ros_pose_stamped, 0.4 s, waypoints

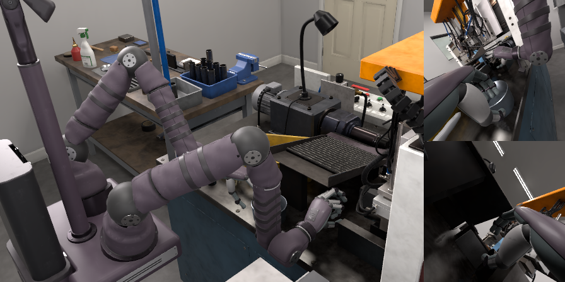R 636 -445 82, 90 -20 -38, 43 29 86, 53, tips 15 8 140, 23 76 140, 7 76 141, -9 32 70, -22 32 63. L 472 -204 71, 12 -41 -90, -58 71 -40, 34, tips 15 -17 140, 21 -66 141, 4 -66 141, -12 -67 136, -27 -70 121. Camera -284 -1085 986, 50 71 -50, 78 -62 -9
right_pose: {position: {x: 0.6362, y: -0.4448, z: 0.0820}, orientation: {x: 0.539, y: 0.634, z: 0.258, w: 0.491}}
right_gripper: {position: 0.0535}
right_thumb: {thumb_x: 0.0152, thumb_y: 0.0078, thumb_z: 0.1398}
right_index: {index_x: 0.0235, index_y: 0.0762, index_z: 0.1404}
right_middle: {middle_x: 0.0066, middle_y: 0.0764, middle_z: 0.1405}
right_ring: {ring_x: -0.0089, ring_y: 0.0323, ring_z: 0.0705}
right_little: {little_x: -0.0224, little_y: 0.0318, little_z: 0.0629}
left_pose: {position: {x: 0.4723, y: -0.2035, z: 0.0710}, orientation: {x: 0.313, y: -0.924, z: 0.221, w: 0.011}}
left_gripper: {position: 0.0339}
left_thumb: {thumb_x: 0.0151, thumb_y: -0.0173, thumb_z: 0.1400}
left_index: {index_x: 0.0209, index_y: -0.0661, index_z: 0.1409}
left_middle: {middle_x: 0.0042, middle_y: -0.0664, middle_z: 0.1405}
left_ring: {ring_x: -0.0124, ring_y: -0.0675, ring_z: 0.1359}
left_little: {little_x: -0.0273, little_y: -0.0697, little_z: 0.1208}

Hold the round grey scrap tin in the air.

right_pose: {position: {x: 0.6363, y: -0.4449, z: 0.0820}, orientation: {x: 0.539, y: 0.634, z: 0.258, w: 0.491}}
right_gripper: {position: 0.0538}
right_thumb: {thumb_x: 0.0153, thumb_y: 0.0077, thumb_z: 0.1398}
right_index: {index_x: 0.0236, index_y: 0.0768, index_z: 0.1405}
right_middle: {middle_x: 0.0066, middle_y: 0.0765, middle_z: 0.1406}
right_ring: {ring_x: -0.0089, ring_y: 0.0319, ring_z: 0.0703}
right_little: {little_x: -0.0223, little_y: 0.0317, little_z: 0.0626}
left_pose: {position: {x: 0.4799, y: -0.2075, z: 0.0502}, orientation: {x: 0.313, y: -0.924, z: 0.221, w: 0.010}}
left_gripper: {position: 0.0207}
left_thumb: {thumb_x: 0.0151, thumb_y: -0.0264, thumb_z: 0.1390}
left_index: {index_x: 0.0210, index_y: -0.0589, index_z: 0.1399}
left_middle: {middle_x: 0.0042, middle_y: -0.0614, middle_z: 0.1405}
left_ring: {ring_x: -0.0125, ring_y: -0.0615, ring_z: 0.1360}
left_little: {little_x: -0.0274, little_y: -0.0636, little_z: 0.1208}
